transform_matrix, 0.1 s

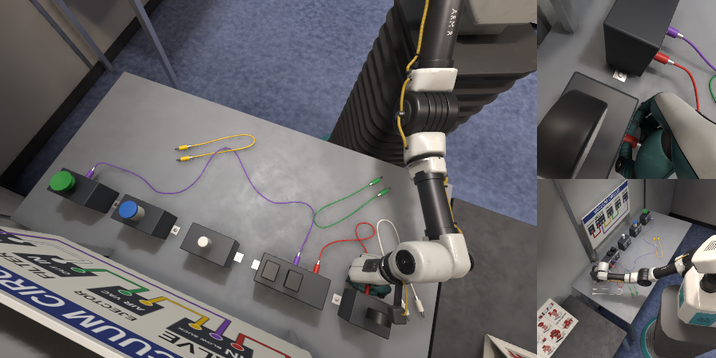R 625 -288 31, 47 31 -83, -37 -78 -50, 2, tips 17 35 106, 18 57 109, 7 46 62, -10 43 55, -22 42 50. Base. Camera 567 -541 718, -35 1 -94, 3 100 0
matrix: 0.805 -0.367 0.466 0.625 -0.537 -0.785 0.310 -0.288 0.252 -0.500 -0.829 0.031; gripper: 0.002; thumb: 0.017 0.035 0.106; index: 0.018 0.057 0.109; middle: 0.007 0.046 0.062; ring: -0.010 0.043 0.055; little: -0.022 0.042 0.050
base: 0.000 0.000 0.000

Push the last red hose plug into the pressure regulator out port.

matrix: 0.804 -0.367 0.467 0.625 -0.538 -0.784 0.310 -0.288 0.252 -0.501 -0.828 0.030; gripper: 0.007; thumb: 0.018 0.030 0.106; index: 0.018 0.060 0.108; ring: -0.011 0.043 0.056
